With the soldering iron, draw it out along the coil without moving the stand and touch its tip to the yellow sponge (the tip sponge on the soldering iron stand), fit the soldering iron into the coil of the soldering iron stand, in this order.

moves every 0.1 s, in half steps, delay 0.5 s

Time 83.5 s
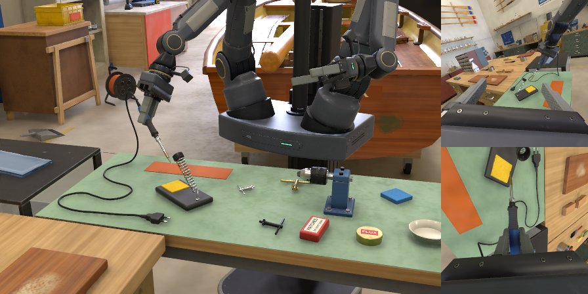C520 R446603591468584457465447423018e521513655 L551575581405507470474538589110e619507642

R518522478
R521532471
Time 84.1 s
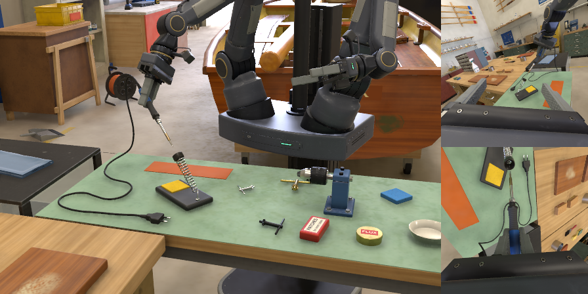C520 R449595587468585458465448423018e526515654 L551575581405507470474538589110e619507642

R528538465
R523532471
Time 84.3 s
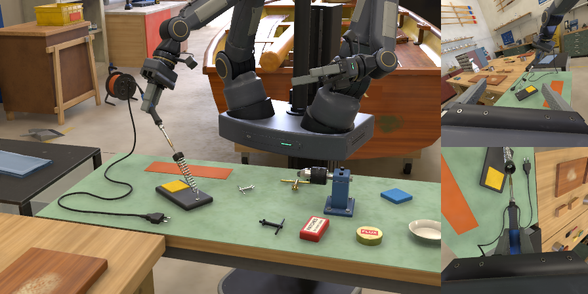C520 R452599584468585458465448423018e528517651 L551575581405507470474538589110e619507642

R520526478
R515518486
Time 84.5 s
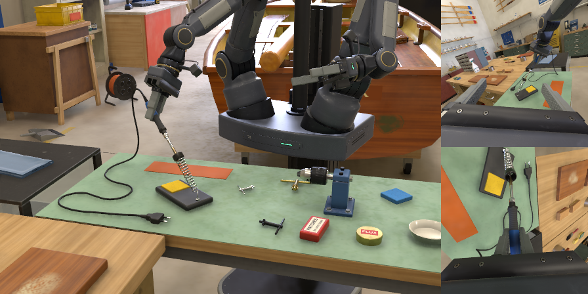C520 R455604579467585458465448423018e529520647 L551575581405507470474538589110e619507642

R509510491
R506506495
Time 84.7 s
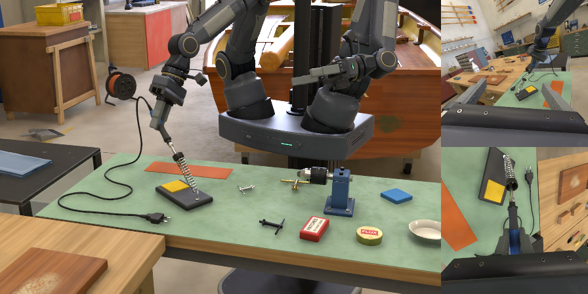C520 R458609575467585458465448422018e531523643 L551575581405507470474538589110e619507642

hold
hold
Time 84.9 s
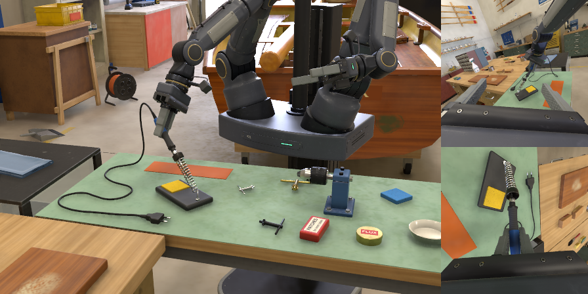C520 R460612572467585458465448423018e532525641 L551575581405507470474538589110e619507642

R500498502
hold
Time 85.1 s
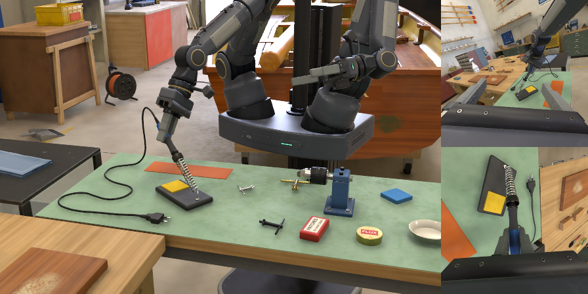C520 R462614570468585458465448423018e532526640 L551575581405507470474538589110e619507642

hold
R500498502500500500535
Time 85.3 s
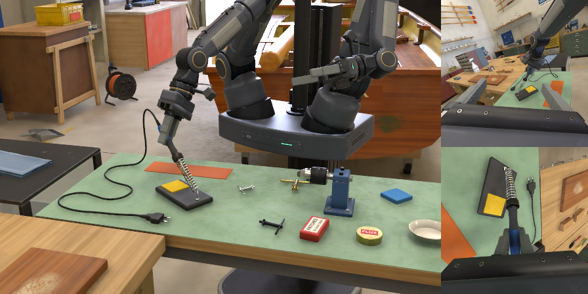C520 R462615569468585458465448423018e532527640 L551575581405507470474538589110e619507642

hold
hold
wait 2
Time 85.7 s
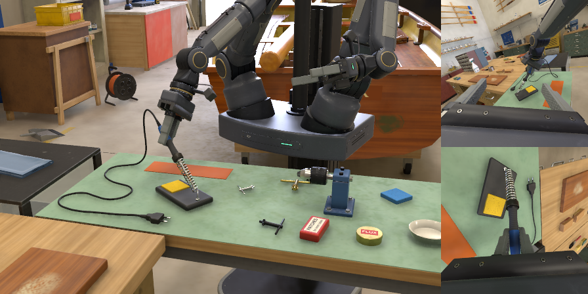C520 R462614569468585458465448423018e532527640 L551575581405507470474538589110e619507642

hold
R500496504
R505482511
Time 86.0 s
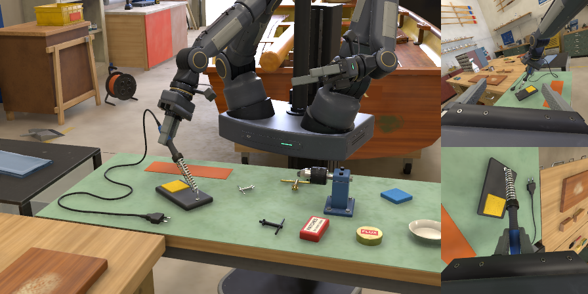C520 R462614569468585458465448423029e533527640 L551575581405507470474538589110e619507642

R512464521
R522442532
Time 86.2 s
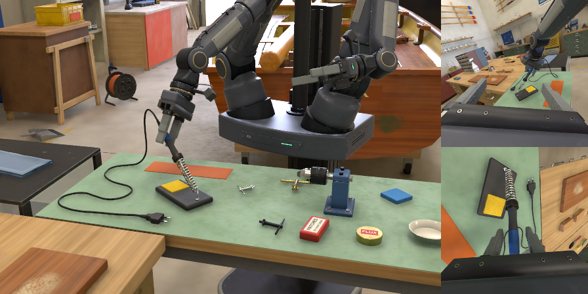C520 R462614569468585458465448423053e533527640 L551575581405507470474538589110e619507642

R529426539
R531422541
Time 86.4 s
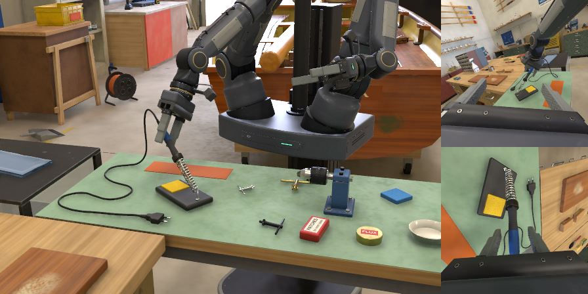C520 R462614569468585458465448423053e533527640 L551575581405507470474538589110e619507642

R527430539
R517446528
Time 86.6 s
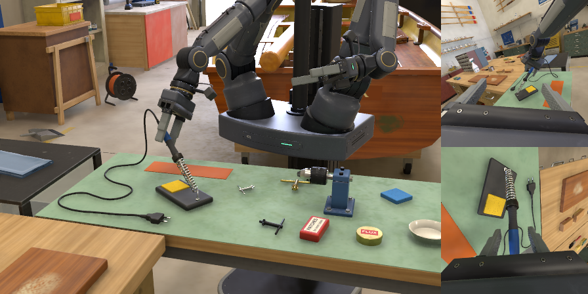C520 R463612571467585458465448423053e535525642 L551575581405507470475538589110e619507642

R512464519
R505484509
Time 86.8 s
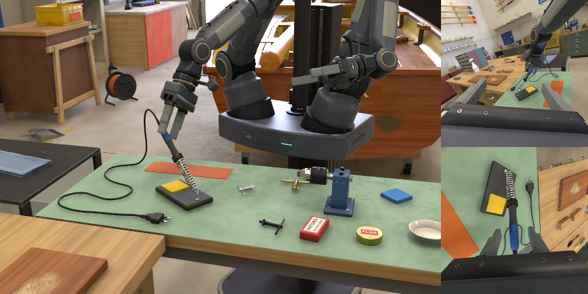C520 R466605574468584457465447423053e539522648 L551575581405507470474538589110e619507642

R501494506
hold
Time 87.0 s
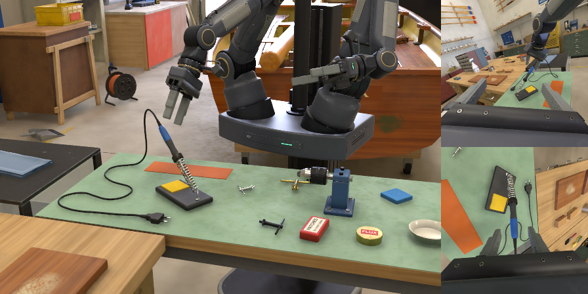C520 R469597578468584457465447423053e543520654 L551575581405507470474538589110e619507642

hold
hold
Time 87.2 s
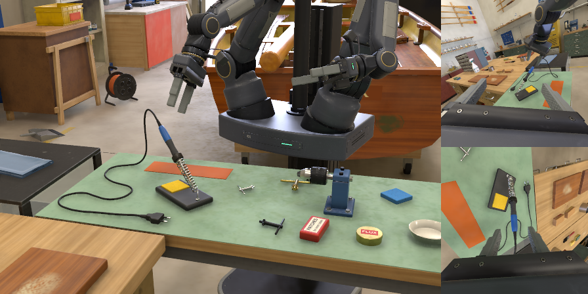C520 R471592581468584457465447423053e544519657 L551575581405507470475538589110e619507642

hold
hold
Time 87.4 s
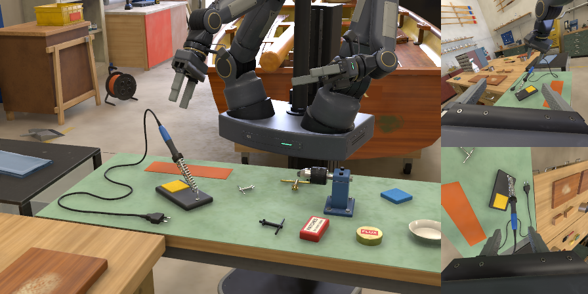C520 R472591581468585458465448423053e545519658 L551575581405507470474538589110e619507642

hold
hold
